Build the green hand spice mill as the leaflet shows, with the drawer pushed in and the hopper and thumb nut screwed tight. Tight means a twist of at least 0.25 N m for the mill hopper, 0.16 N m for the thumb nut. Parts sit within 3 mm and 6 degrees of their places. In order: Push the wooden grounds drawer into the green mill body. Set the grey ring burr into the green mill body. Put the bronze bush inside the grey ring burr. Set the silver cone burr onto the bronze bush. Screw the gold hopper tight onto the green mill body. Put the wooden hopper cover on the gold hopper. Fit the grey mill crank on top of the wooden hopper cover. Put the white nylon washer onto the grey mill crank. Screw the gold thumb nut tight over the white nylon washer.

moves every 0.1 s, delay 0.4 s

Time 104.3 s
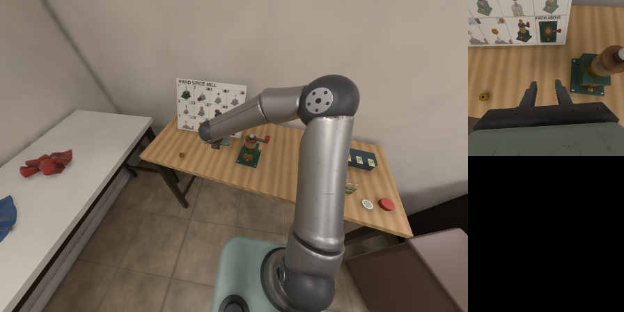C551 R481643386507584553599499488038e544543316 E509551

R450519504486489499500e468546524
R451519504486489499503
R451518504486490498500
R454517504487490497500
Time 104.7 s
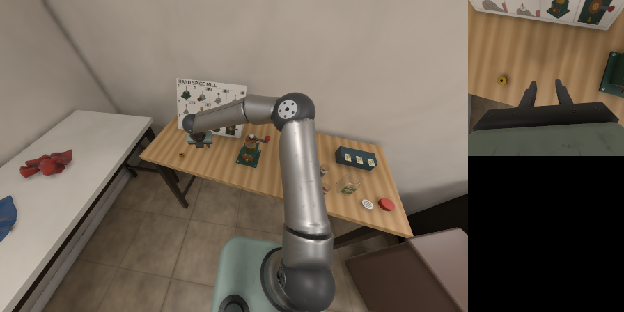C551 R459652388499594534600499505038e537559331 E509551

R460515503489491498500
R470513503492493499500
R482511503496496499500
R491510502498498499500
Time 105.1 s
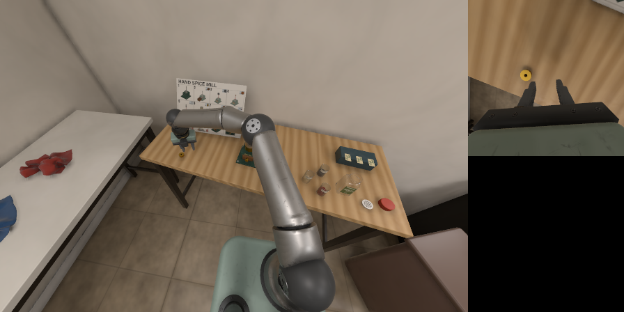C551 R437660390498599512598500521041e519580339 E509551

R497507501
R499505501
R500503501
hold
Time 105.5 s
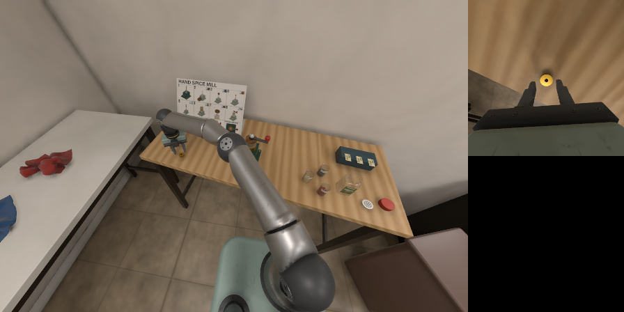C551 R427666390500600501595500530041e500596337 E509551

hold
R500500500
hold
hold
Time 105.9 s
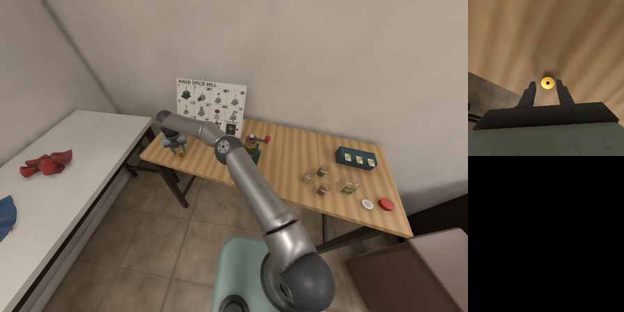C551 R426668391500600500595500530041e497599336 E509551

R502506500
R504512499
R503512499
R501508500
R500505500
R500503500
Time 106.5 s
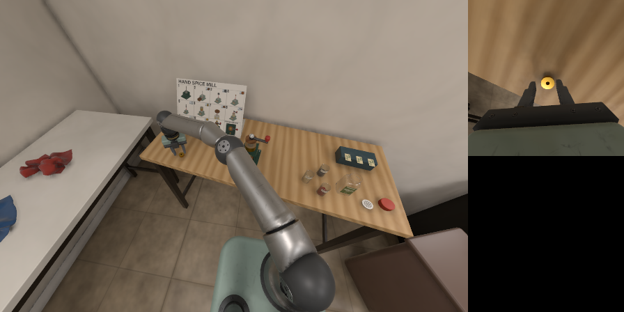C551 R426668391500600500595500530041e498599336 E509551

hold
R500500500500500500460
hold
hold
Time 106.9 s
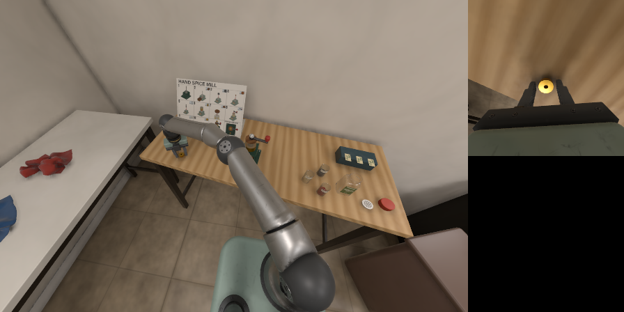C551 R427673390500600500595500530041e499601337 E509551

hold
hold
hold
R501488500
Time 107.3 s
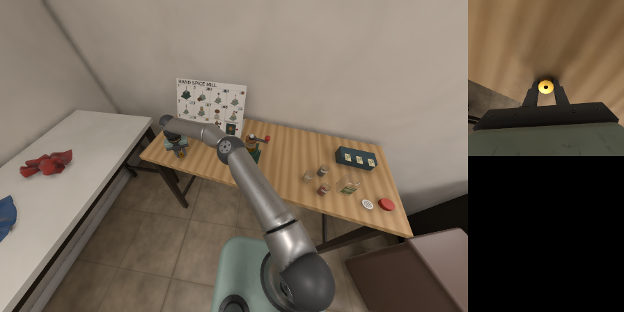C551 R427673390500600500595500530029e499601337 E509551

R505476501
R517468501500502500500e522479506
R530467500500503500500e537472510
R541470501500504500500e546467508
R546475500499505500500
R549478500499505500500
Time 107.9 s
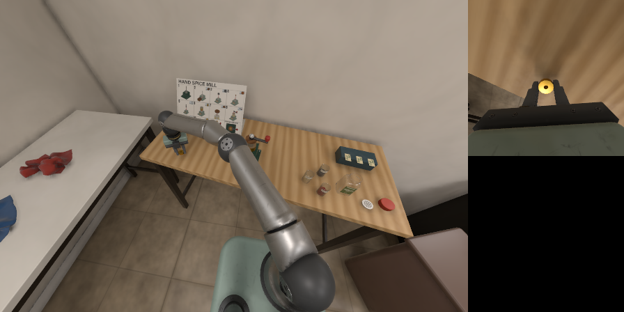C551 R428668391500600500595500530029e500597337 E509551

R549478500499504500500
R549478500499504500500
R548478501500505500500
R548478501500505500500e541479491
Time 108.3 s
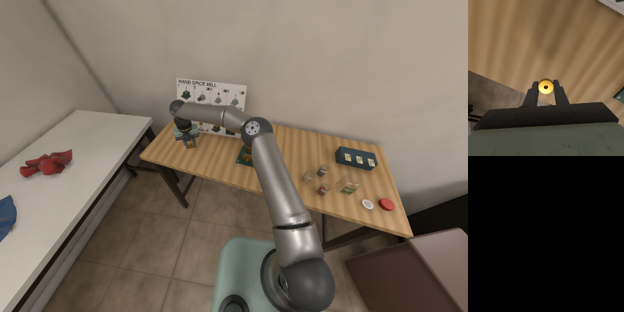C551 R447654391500600501597500524029e519584341 E509551

R548478500499505500500e540482490
R549478501499505499500e537482487
R549478501500504499500e535481484
R548478500500504500500e534482483
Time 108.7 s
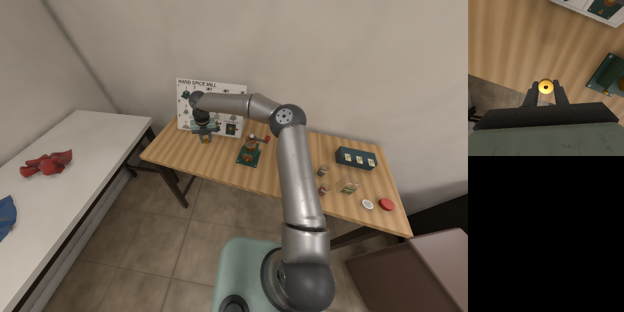C551 R466646391500600501598500518029e538572338 E509551

R549479500500505500500e532484482
R550483501500504500500e531487482
R550488501499503500500e529490483
R545495500e526494486
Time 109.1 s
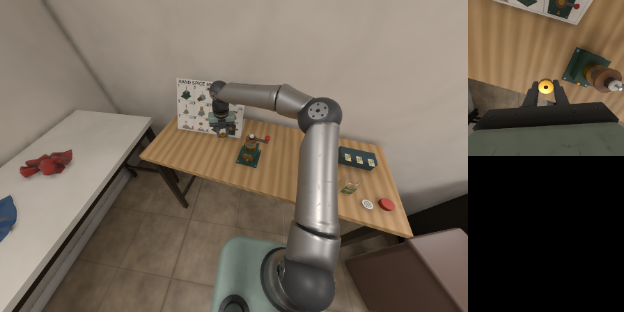C551 R490635391500600501600500510029e555563333 E509551

R535500500500501499500e521498489
R525502500500501499500e514499493
R516503501
R509502501
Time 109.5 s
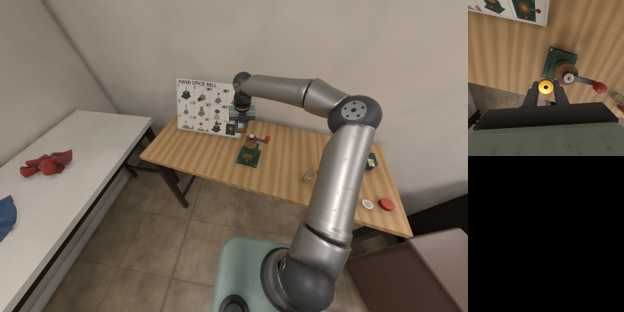C551 R512628391500600500600500504029e569557325 E509551

R506502500
hold
R502500500
hold
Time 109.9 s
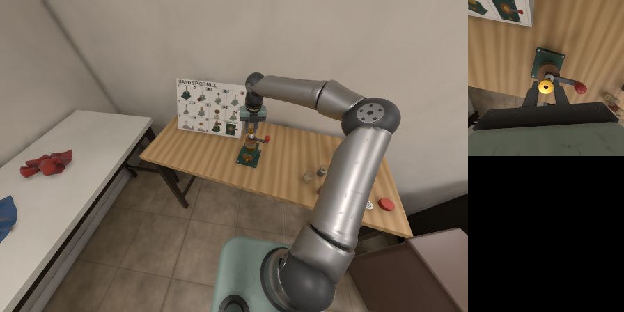C551 R521629391500600500600500503029e576557321 E509551

hold
hold
R500503500
R500506500501500501500
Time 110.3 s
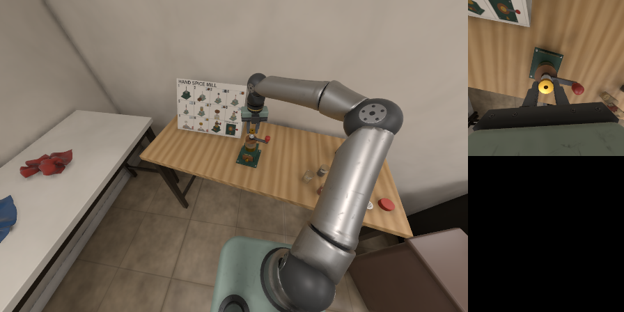C551 R523630391500600500600500503029e577557321 E509551

R499507500
R500506500
R500505500
R500504500
hold
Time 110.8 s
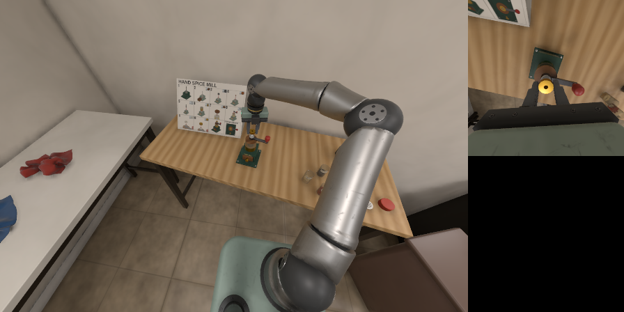C551 R523631391500600501600500503029e578557321 E509551

R500501500
hold
hold
R500501500500524500500
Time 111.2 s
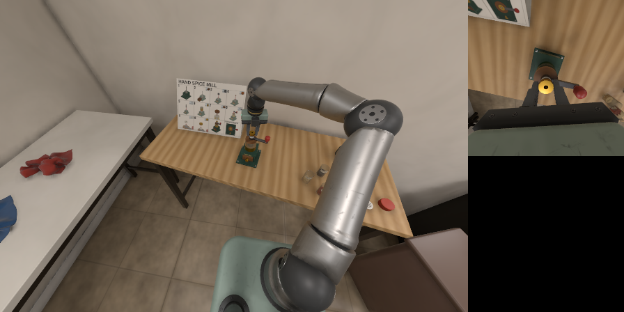C551 R523633391500600501600500503029e578558321 E509551

R500501500500548500500
R500501500500556500500e485487495
R500501500499556500500
R500501500499557500500
R500501500500557499500
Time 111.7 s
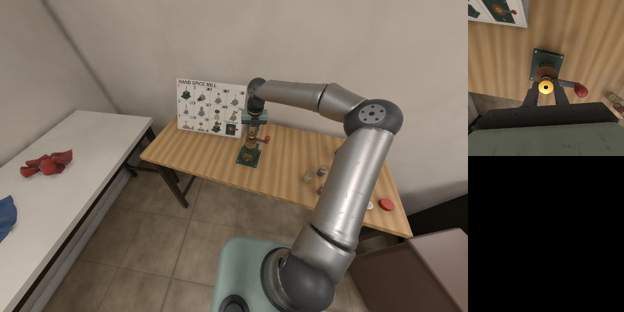C551 R523633391500600501599500489029e577556320 E509551

R500501500500557499500
R500501500500557500500e485491497
R501501500500556500500
R501501500499556500500
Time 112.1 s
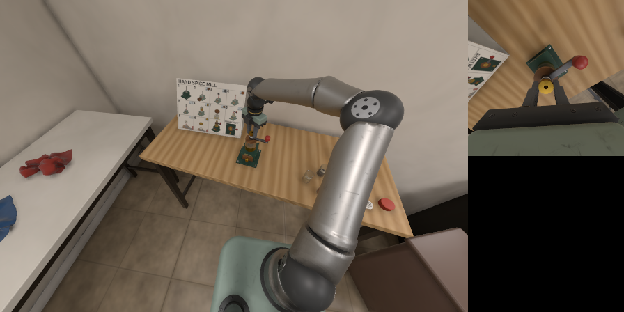C551 R523633391500600500565500424029e570550318 E509551

R501501500499557500500
R500501500500557500500
R500501500500557499500e486495497
R500501500499557500500
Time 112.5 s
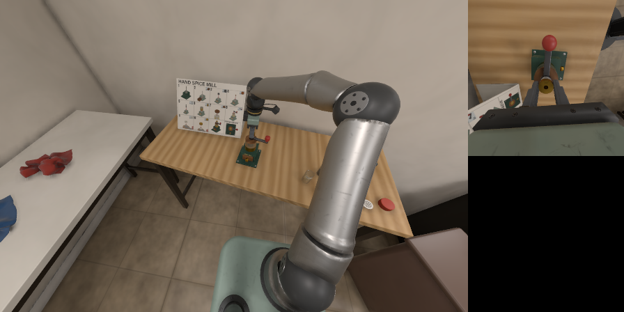C551 R523633391501600500474500404029e563545316 E509551

R500501499500556500500
R500501499500556500500
R500501499500557500500
R500501499499557500500
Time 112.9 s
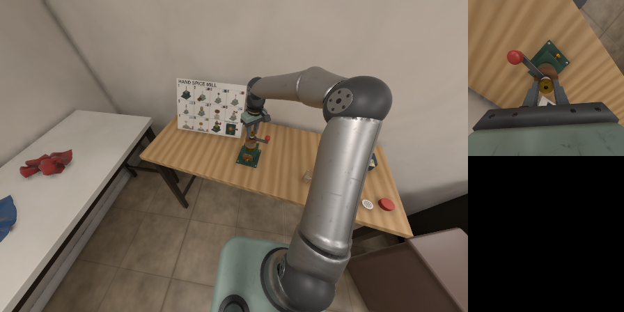C551 R523633391500600499409500458029e556542314 E509551

R500501499499556500500
R500501499500556500500e489497498
R500501499500557500500
R500501500499557500500
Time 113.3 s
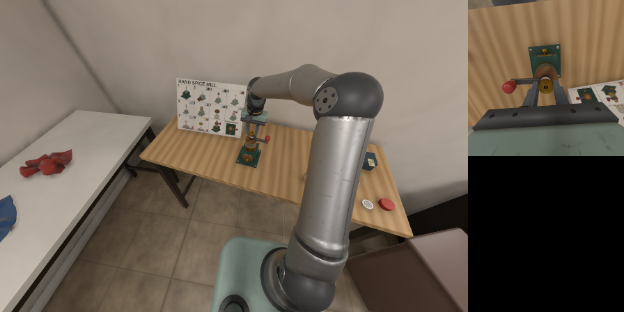C551 R523633391500600500409500542029e549540312 E509551

R500501500499556500500
R500501500500556500500
R500501500500557499500
R500501500500553500500
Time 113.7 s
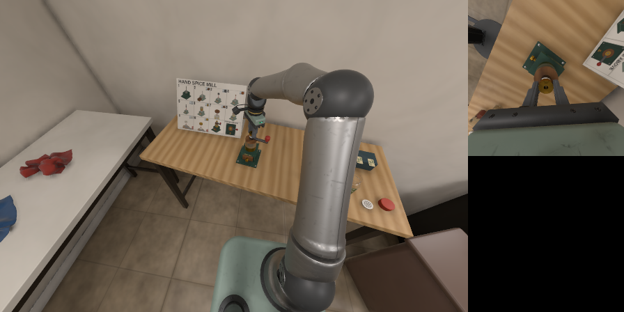C551 R523634391499600500473500596029e543538311 E509551

R500501500500533500500
hold
hold
hold
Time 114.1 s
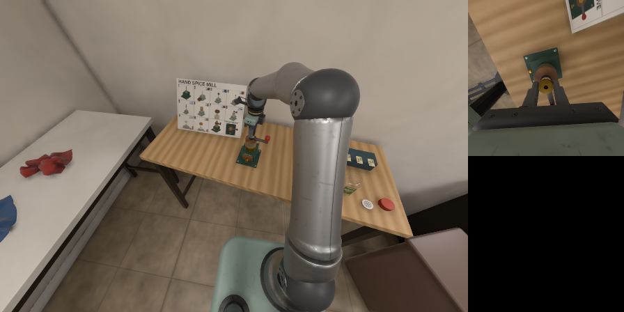C551 R523634391499600500555500583029e537537310 E509551

R500501500500500500510
hold
hold
hold
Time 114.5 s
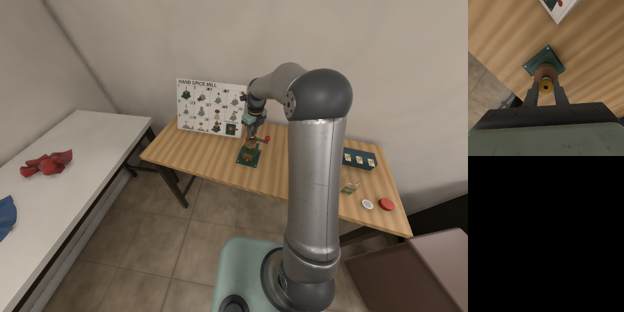C551 R523634391499600501577500564029e535537309 E509551

R499500500500487500500
R499500500500464500500e512501503
R501500500500448500500
R501500500500444500500
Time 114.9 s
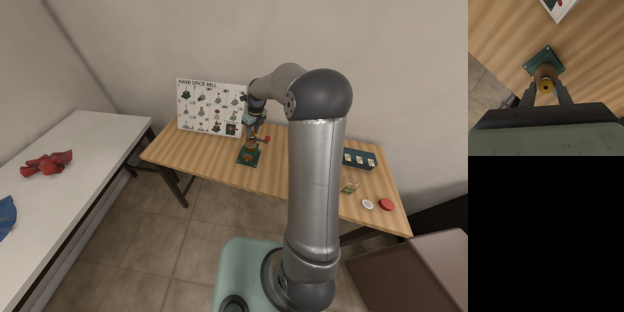C551 R523634391499600501577500564039e535537309 E509551

R499500500500444500500
R500500500500443500500
R501500500500443500500
R500500500500443500500
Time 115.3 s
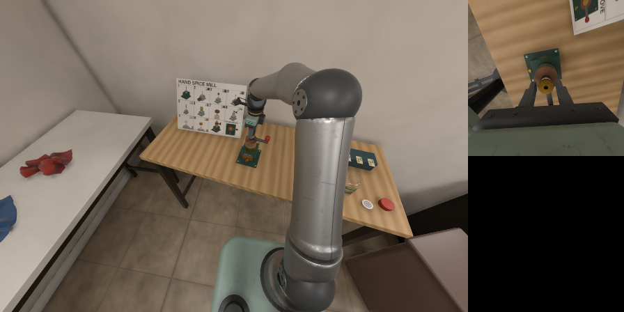C551 R523634391499600500540500592039e539538310 E509551

R500500500500443500500e516504504
R501500500500444500500
R501500500500444500500
R499500500500443500500
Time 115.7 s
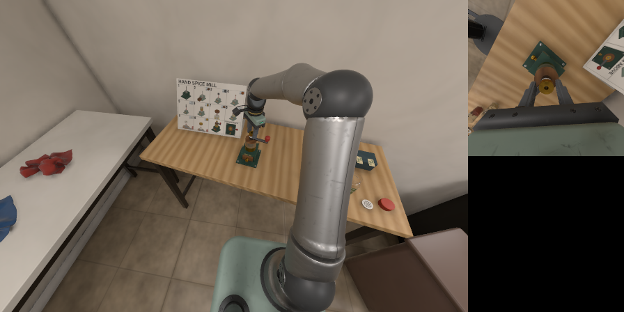C551 R523634391499600500447500585039e544538311 E509551

R500500500500443500500
R500500500500444500500e517507505
R500500500500444500500
R501500500500443500500
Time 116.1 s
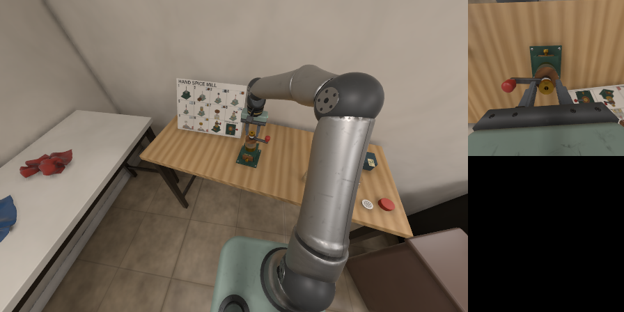C551 R523634391500600499401500515039e551540313 E509551

R500501500500443500500
R500500500500444500500
R500500500500443500500e517510505
R500500500500443500500
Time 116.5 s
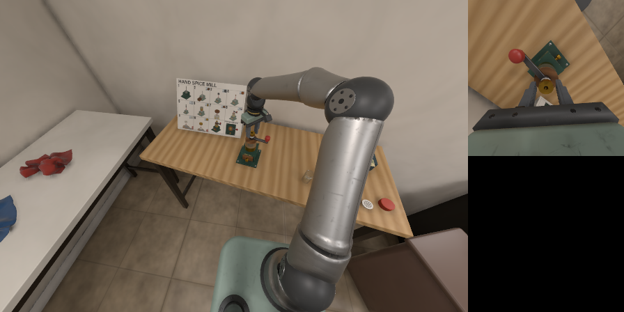C551 R523634391500600499418500443039e557543314 E509551

R500501500500444500500
R499500500500444500500
R500500500500444500500e518514506
R500500501500443500500
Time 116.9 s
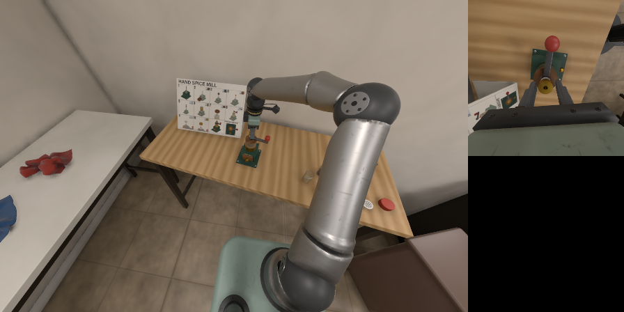C551 R523634391501600500491500400039e564546316 E509551

R501501500500443500500
R500500500500443500500
R500500500500456500461
R500500500500480500500
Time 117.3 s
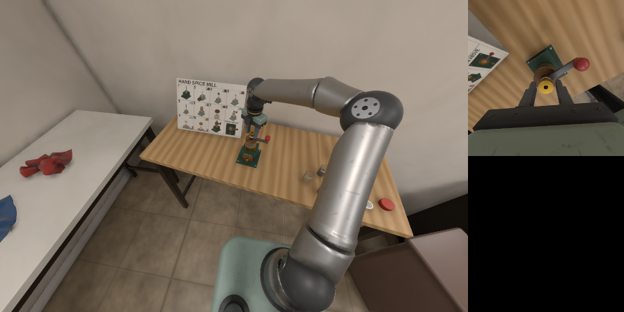C551 R523634391501600501577500436039e571551319 E509551

R499500500
hold
R500500500500513500500e499499500
R500500500500536500500
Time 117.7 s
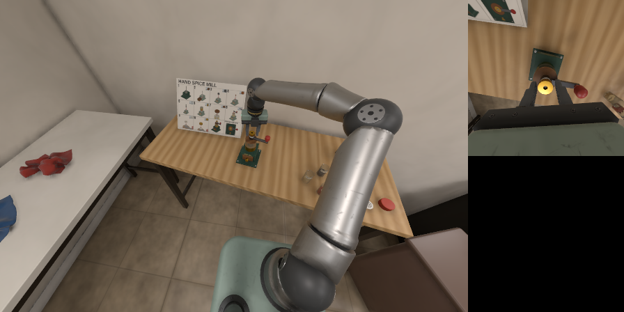C551 R523634391500600501600500502029e577557321 E509551

R500500500500552500500
R500500500500556500500
R500500500500557500500e485487495
R500500500500557500500
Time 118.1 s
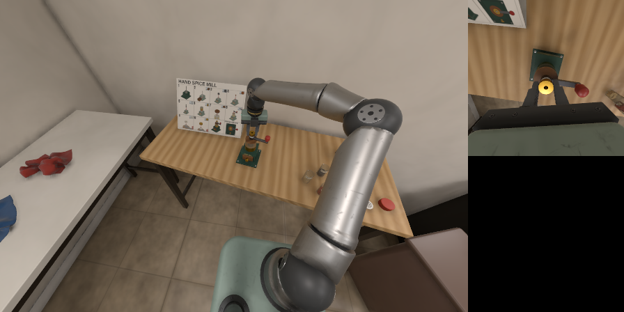C551 R523634391500600501599500488028e577557321 E509551

R500500500500557500500
R500500500500556499500
R500500500500556499500
R500500499500557500500e486492496
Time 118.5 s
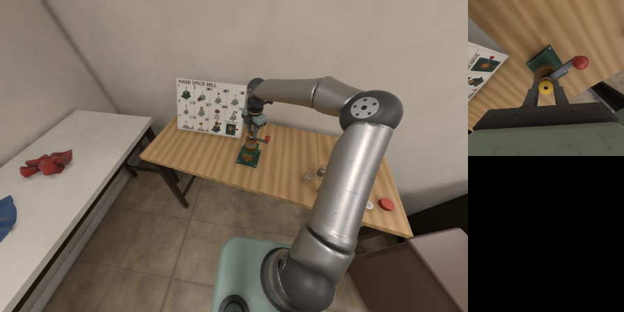C551 R523634391500600500565500424028e571551319 E509551

R500500499500557500500
R500500499500557500500
R500500500500557500500
R500500500500556500500
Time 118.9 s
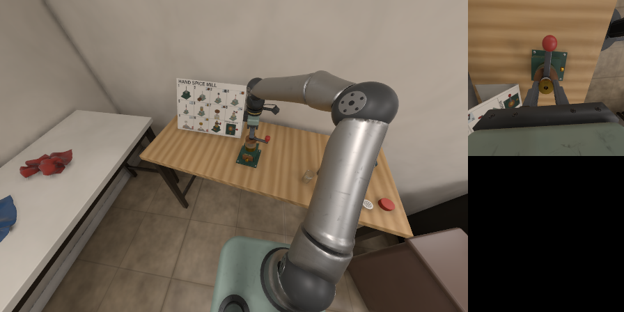C551 R523634391501600500485500401028e563546316 E509551

R500500500500557500500
R500500500500557500500e488496497
R500500500500556500500
R500500500500556500500
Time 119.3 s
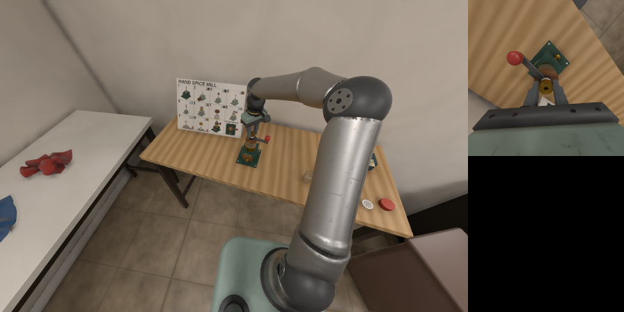C551 R523634391500600499415500448027e556542314 E509551

R500500500500557500500
R500500500500557500500
R500500500500556500500
R500500500500557500500
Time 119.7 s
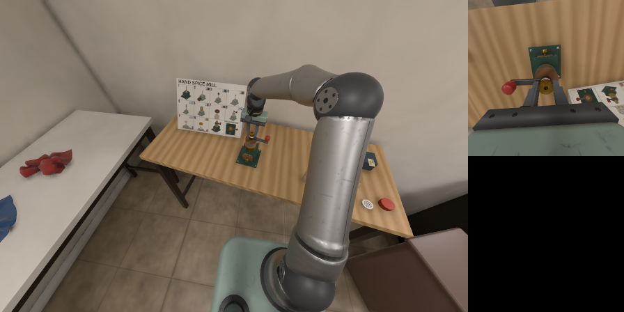C551 R523634391500600499405500531027e550540313 E509551

R501500500500557500500e489498498
R501500500500557500500
R501500500500556500500
R501500500500557500500
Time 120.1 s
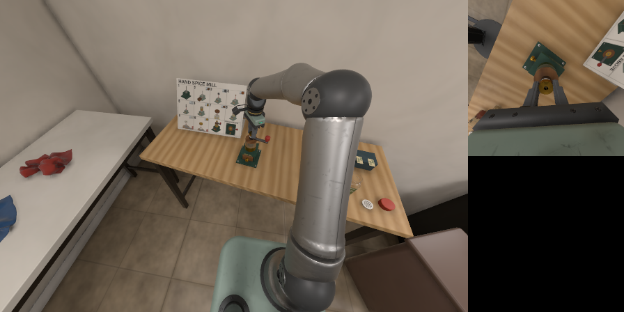C551 R523634391499600500472500596027e544538311 E509551

R501500499500544500500
R500500499500521500500
hold
hold
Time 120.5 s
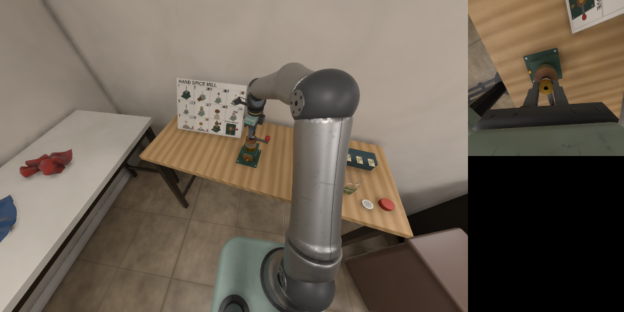C551 R523634391499600501546500589027e538538310 E509551

R500500499500499500511
hold
R500500500
hold
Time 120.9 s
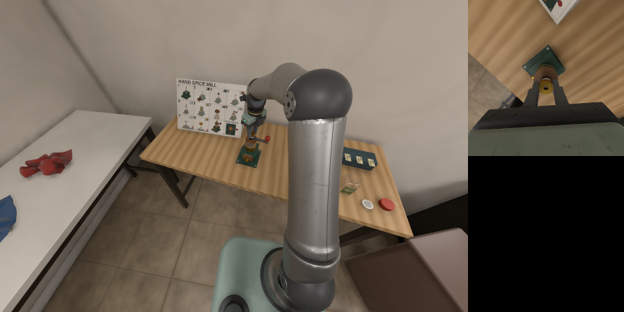C551 R523634391499600501577500563027e535537309 E509551

R500500500500496500500
R500500500500476500500
R500500500500454500500
R500500500500445500500e516502504
R500500500500444500500
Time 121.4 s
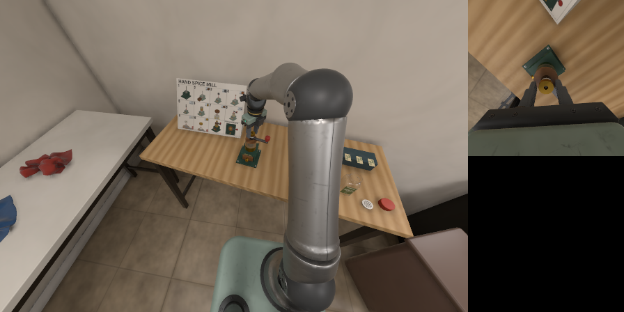C551 R523634391499600501577500564038e535537309 E509551

R501500500500443500500
R500500500500443500500
R500500500500443500500
R500500500500443500500
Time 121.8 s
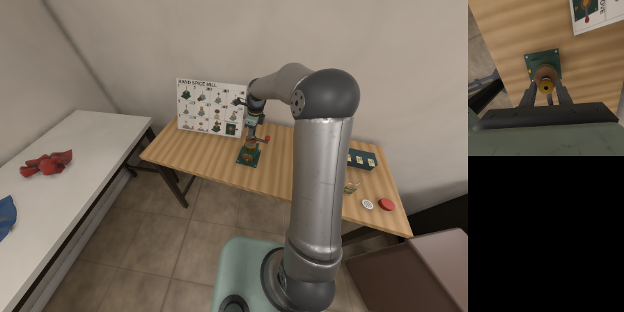C551 R523634391499600501540500592038e539538310 E509551

R500500500500444500500e516504504
R500500500500444500500
R500501500500443500500
R499500500500443500500
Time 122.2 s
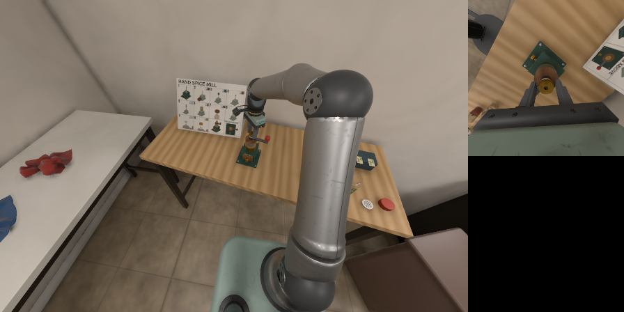C551 R523634391499600500447500585038e545539312 E509551

R500500500500444500500
R501500500500444500500e517507505
R500500499500443500500
R500500500500443500500
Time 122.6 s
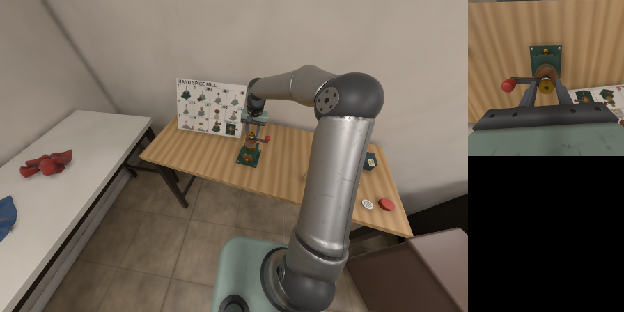C551 R523634391500600499401500514038e551541313 E509551

R500500500500444500500
R500500500500444500500
R500501500500443500500e518511506
R500501500500443500500
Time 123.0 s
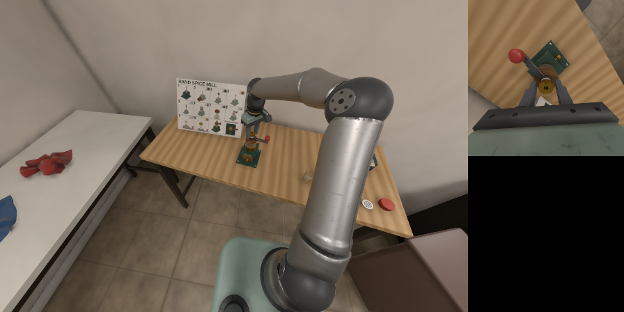C551 R523634391500600499425500434038e558543315 E509551

R501500500500444500500
R500500500500443500500
R499500500500443500500e517514506
R500500500500444500500
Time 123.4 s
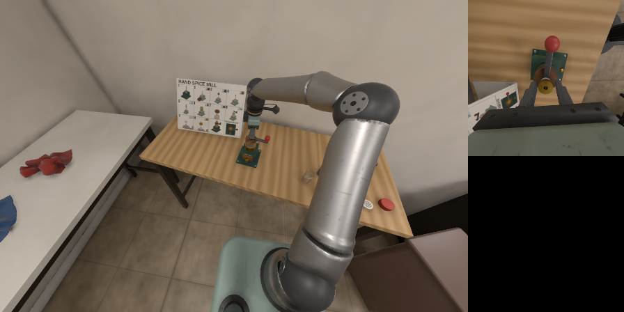C551 R523634391501600500490500400038e565547317 E509551

R500500500500444500500
R500501500500447500462
R500501501500467500500
R500500500500489500500
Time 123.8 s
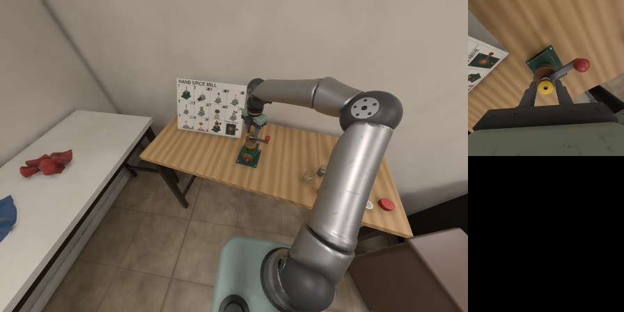C551 R523634391501600500570500428038e572552319 E509551

hold
R500500500500504500500e501502500
R500500500500524500500e496496498
R500500500500546500500
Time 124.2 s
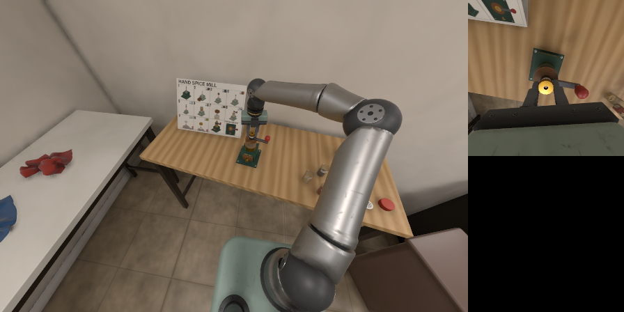C551 R523634391500600501600500502027e577557321 E509551

R500500500500556500500
R500500500500557500500
R500500500500557500500e485487495
R501500500500556500500
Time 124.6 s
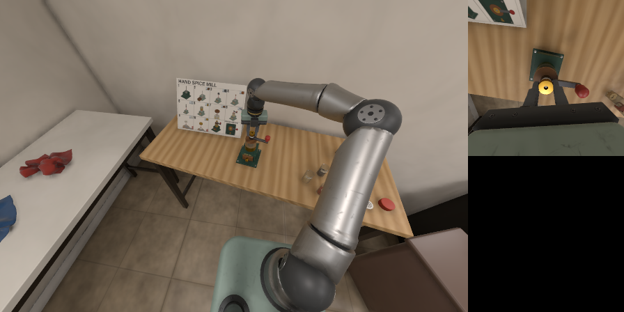C551 R523634391500600501599500488027e577557321 E509551

R501500500500556500500
R501500500500557499500
R501500500500557499500e485491496
R501500499500557500500
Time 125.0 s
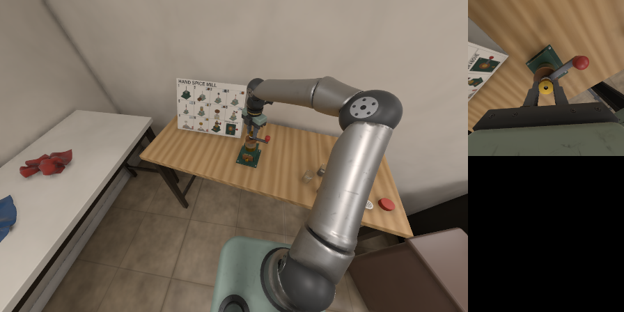C551 R523634391501600500556500417027e570550318 E509551

R501500499500557500500
R500500499500557499500
R500500499499557499500
R500500499499556500500
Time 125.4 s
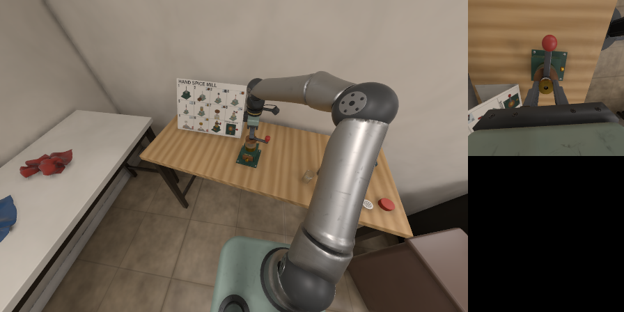C551 R523634391501600500474500404027e563546316 E509551

R500500499500556500500e488496497
R500500499500557500500
R500500499499557500500
R500500499499556500500
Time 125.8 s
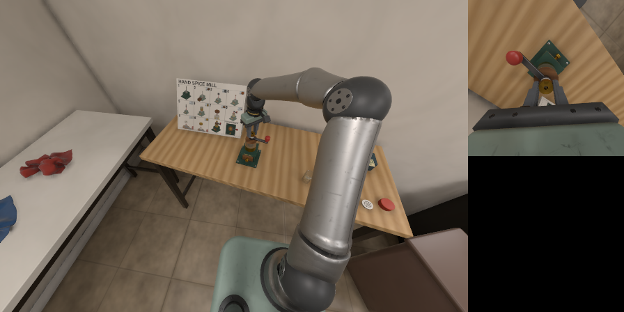C551 R523634391500600499414500448027e556542314 E509551

R500500499500556500500
R500500499500557500500
R500500499499557500500
R500500499499557500500e489498498
